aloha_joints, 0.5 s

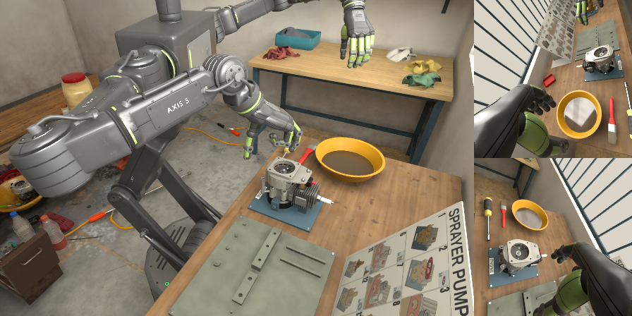R joints 92 84 -76 137 91 -66 19, 352 -241 1083, -1 0 -100, 81 58 -1, 90, tips 15 -6 124, 24 100 125, 6 99 125, -10 40 66, -21 39 60. L joints 110 52 -93 88 121 -71 -33, 506 198 1154, -1 0 -100, -37 93 0, 58, tips 15 -10 125, 21 -84 126, 4 -84 126, -13 -84 121, -27 -86 109. Torso joints 455. Base. Camera 446 -794 1476, -24 77 -60, 96 28 -2
[1.912, 0.904, -1.629, 1.528, 2.118, -1.239, -0.571, 0.61, 0.015, -0.010, 0.125, 0.021, -0.084, 0.126, 0.004, -0.084, 0.126, -0.013, -0.084, 0.121, -0.027, -0.086, 0.109, 1.606, 1.472, -1.320, 2.387, 1.586, -1.156, 0.339, 0.94, 0.015, -0.006, 0.124, 0.024, 0.100, 0.125, 0.006, 0.099, 0.125, -0.010, 0.040, 0.066, -0.021, 0.039, 0.060, 0.455, 0.000, 0.000, 0.000]

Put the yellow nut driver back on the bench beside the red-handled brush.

done
